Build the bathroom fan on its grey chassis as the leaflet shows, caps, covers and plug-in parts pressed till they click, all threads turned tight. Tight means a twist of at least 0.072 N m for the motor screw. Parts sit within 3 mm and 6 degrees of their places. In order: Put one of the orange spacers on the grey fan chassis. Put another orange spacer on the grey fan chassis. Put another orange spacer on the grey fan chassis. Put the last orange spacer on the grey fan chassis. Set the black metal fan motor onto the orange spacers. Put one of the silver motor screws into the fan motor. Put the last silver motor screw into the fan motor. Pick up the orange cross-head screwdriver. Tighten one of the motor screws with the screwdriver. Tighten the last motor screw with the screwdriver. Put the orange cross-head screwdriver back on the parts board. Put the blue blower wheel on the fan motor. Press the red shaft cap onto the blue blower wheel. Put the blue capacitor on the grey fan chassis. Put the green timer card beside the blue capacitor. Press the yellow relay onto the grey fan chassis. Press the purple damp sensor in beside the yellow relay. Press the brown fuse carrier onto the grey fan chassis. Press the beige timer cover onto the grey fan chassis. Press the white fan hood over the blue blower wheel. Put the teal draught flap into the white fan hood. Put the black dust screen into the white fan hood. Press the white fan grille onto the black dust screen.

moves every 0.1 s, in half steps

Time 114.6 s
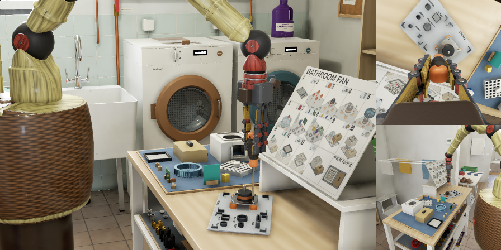C514 R546603612500600500428500569031e463475642

R498494495500384500500
R499496497498384499500
R498494499498386499500
R497494501498386499500
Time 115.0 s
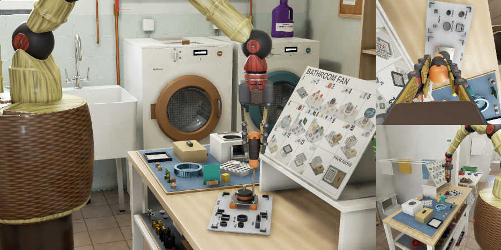C514 R547603611500600500400500493031e463475641

R500494500500386500500
R499496497500386500500
R501496498500386500500
R499496502498384499500
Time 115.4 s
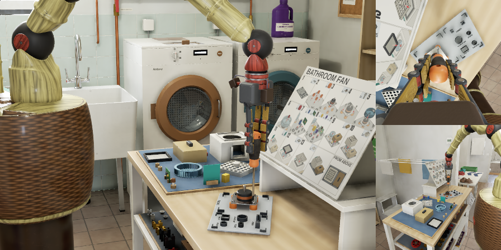C514 R547602611500600501438500422031e464476641

R498496504498384499500
R496496503498386499500
R499496502500386500500
R499496502500386500500
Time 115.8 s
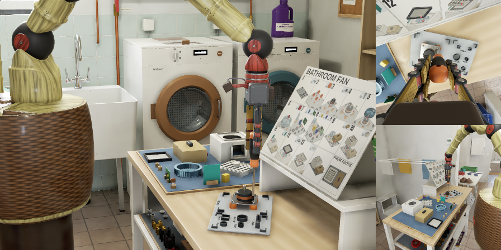C514 R547602612500600500516500401031e464476641

R496496503498386499500
R496496503498384499500
R496494505498384499500
R496494503500386500500
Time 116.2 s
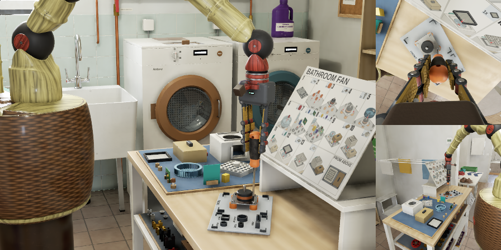C514 R547602612500600500584500445031e464476642

R496496500500386500500
R496496500500386500500
R494496504498386499500
R494496504498392499500
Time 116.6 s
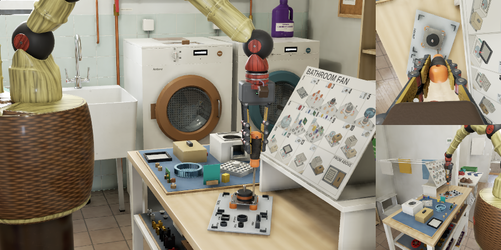C514 R547603612500600500597500524031e464476642

R496502505498430499500
R497508501500482500500
R497508501500542500500
R496502498503588499500
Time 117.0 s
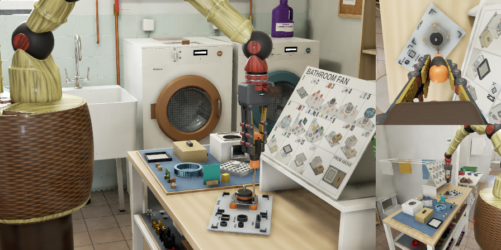C514 R547604613500600499591500542031e464476642

R497502496503610499500
R496502498503616499500
R498502499502616501500
R496502500500616500500
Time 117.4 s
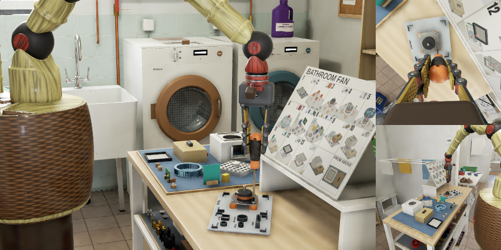C514 R548604612500600500593500464031e464477642

R496500498502616501500
R496500498502618501500
R493500497503618499500
R491500500501616498500
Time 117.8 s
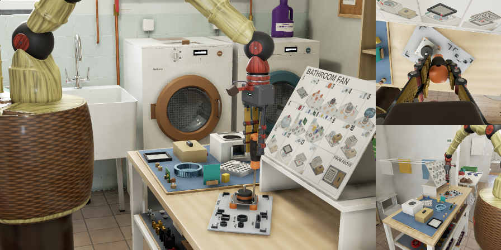C514 R548604612500600500536500407031e464477641

R493500501500616500500
R494500499502616501500
R496500500502616501500
R491500500503614499500
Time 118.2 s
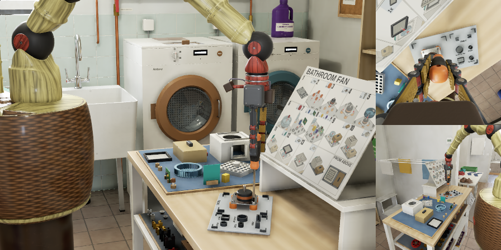C514 R547604611500600500455500411031e464477641

R491500500503614499500
R491500500503616499500
R494500504502616501500
R494500504502616501500
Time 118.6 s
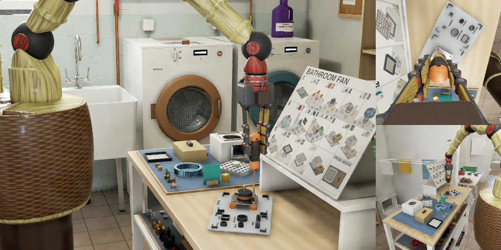C514 R547604611500600500404500473031e464476641

R496500505502616501500
R494500504503616499500
R494500504503614499500
R495500502503614499500
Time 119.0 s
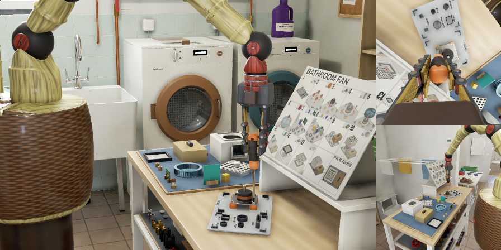C514 R546604612500600499415500553031e464476642

R494500504503616499500
R495500502503608499500
R497500505500570500500
hold
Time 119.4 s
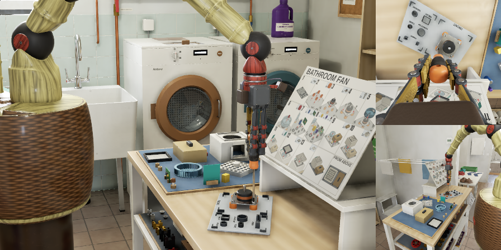C514 R546604612500600500469500595031e464476642

hold
R496500500503500499500
hold
hold
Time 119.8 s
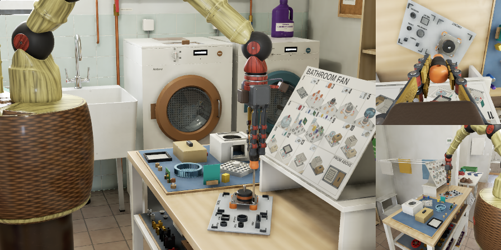C514 R547604612500600500471500596031e464476642

R496494500
R496488503500492500500
R496486500500454500500
R496488500500412500500
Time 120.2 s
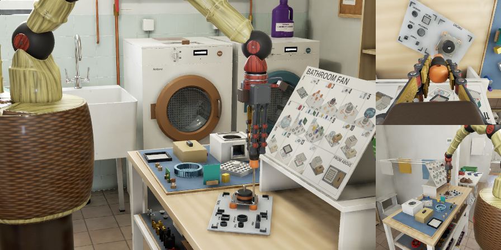C514 R547603612500600500459500591031e463475642

R495492497500390500500
R497494496500386500500
R499496497500386500500
R499496497500386500500
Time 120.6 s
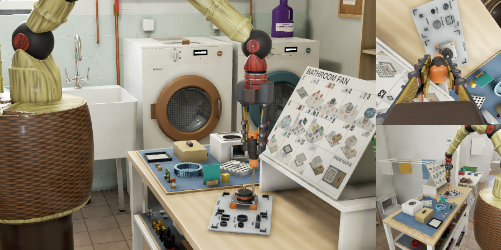C514 R546603612500600500406500534031e463475641

R497496501498386499500
R497494501498386499500
R498496499500386500500
R499494497500386500500
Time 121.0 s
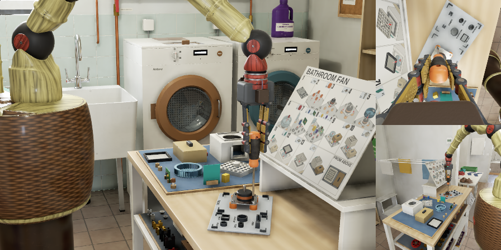C514 R547602612500600500411500454031e463476641

R501496498500384500500
R499496502498384499500
R496496503498386499500
R496496503498386499500
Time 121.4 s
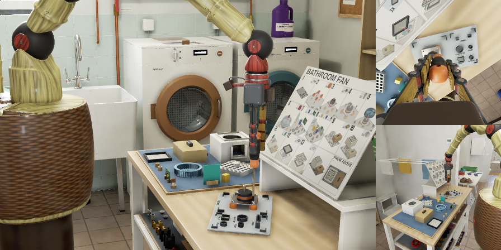C514 R547603612500600500475500403031e463476641

R500494500500386500500
R500496500500386500500
R496496503498386499500
R496496505498384499500
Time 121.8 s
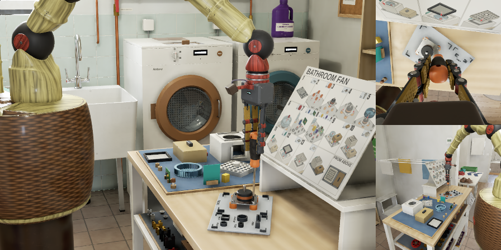C514 R548603612500600500554500416031e464476641

R496494505498384499500
R497494501500386500500
R497496501500386500500
R494496504498386499500
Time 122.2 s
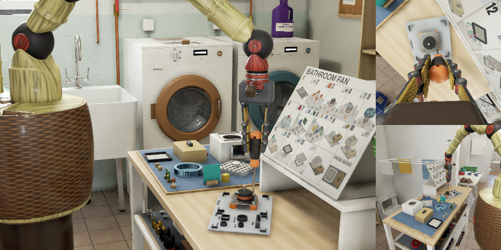C514 R547602612500600500599500483031e464476642

R494496504498386499500
R494496504498392499500
R496502500500430500500
R497510501500480500500
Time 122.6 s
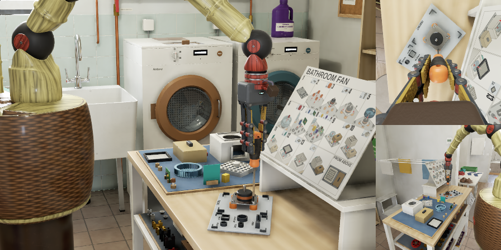C514 R547603613500600500586500551031e464476642

R497508501500542500500
R497504501500588500500
R496504498503612499500
R496502498503616499500
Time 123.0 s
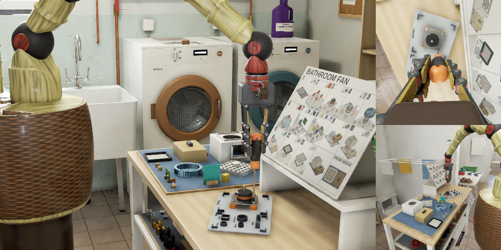C514 R547604613500600500600500504031e464477642

R499502497502616501500
R496502498502616501500
R496502500500616500500
R496502500500616500500
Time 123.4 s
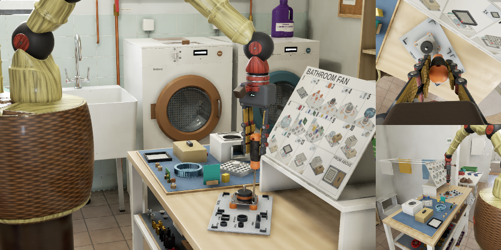C514 R548604612500600500570500429031e464477642

R495502497502616501500
R493502497503616499500
R492502498503618499500
R492502503500618500500
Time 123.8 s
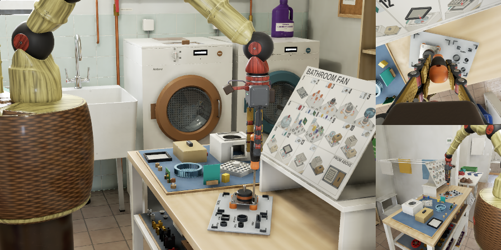C514 R548604611500600500495500400031e464477641

R492502503500616500500
R493502501502616501500
R491502500503616499500
R491502500503616499500
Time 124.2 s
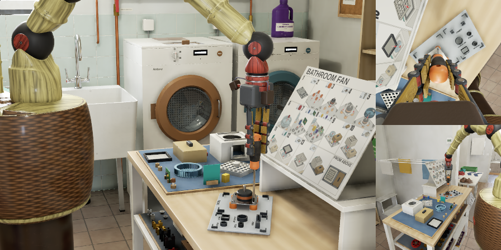C514 R547604611500600500423500436031e464477641

R490502502503616499500
R494502504502616501500
R496502505502616501500
R496502505502616501500
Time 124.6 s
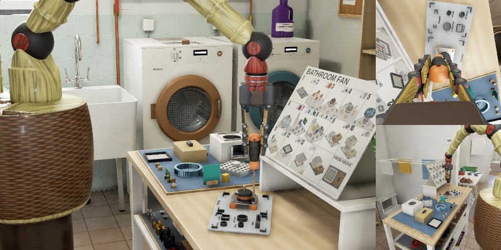C514 R547604611500600500401500513031e464477641

R493502506501616498500
R493502506501616498500
R495502506501616498500
R496502503503610499500
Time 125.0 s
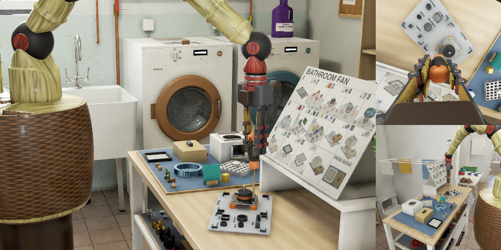C514 R546604612500600499443501582031e464476642

R496500503503572499500
R496500500
hold
hold
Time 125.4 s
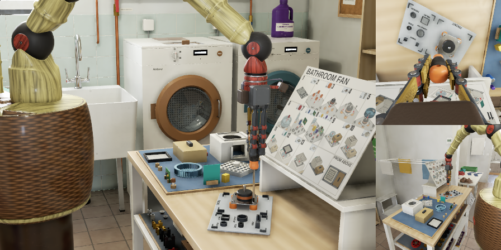C514 R546604612500600500471500596031e464476642

R496494503500502500500
R496486503500494500500
R497486501500456500500
R496488500500412500500
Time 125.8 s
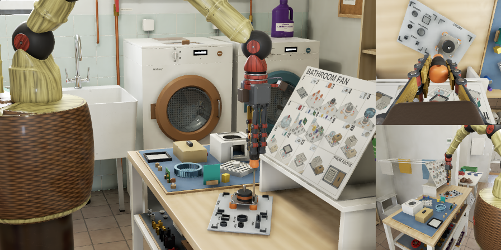C514 R547603612500600500459500591031e463475642

R495494497500390500500
R497494496500386500500
R497496496500386500500
R497496496500386500500
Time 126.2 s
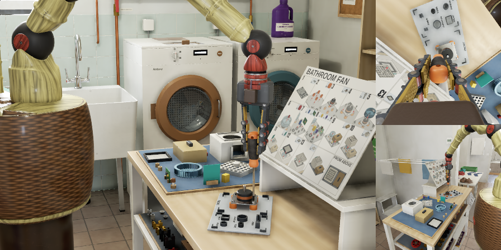C514 R546603612500600500406500534031e463475642

R499496497500386500500
R497496501498386499500
R497496501498386499500
R497494501498386499500
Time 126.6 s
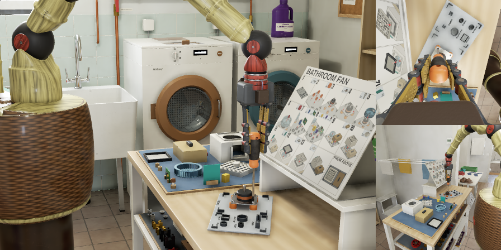C514 R547603612500600500411500454031e463475641

R501494498500384500500
R501496498500384500500
R500496500500386500500
R498496504498386499500
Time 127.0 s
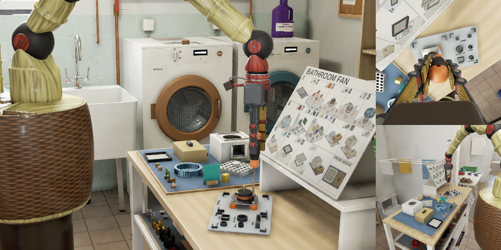C514 R547603611500600501475501403031e464476641

R498496504498386499500
R496496503498386499500
R496496503498386499500
R496496505498384499500
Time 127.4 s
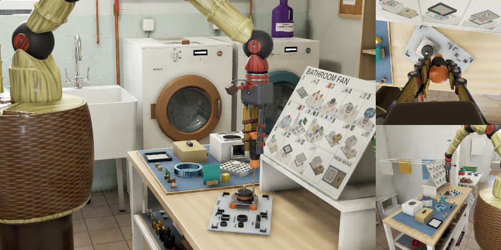C514 R547603612500600500554500416031e464476642

R496496503500384500500
R497494501500386500500
R495494502498386499500
R495496502498386499500
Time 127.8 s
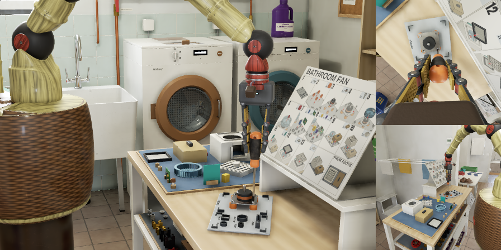C514 R547603612500600500599500483031e464476642

R494496504498384499500
R496496500500392500500
R496504500500432500500
R497510501500482500500
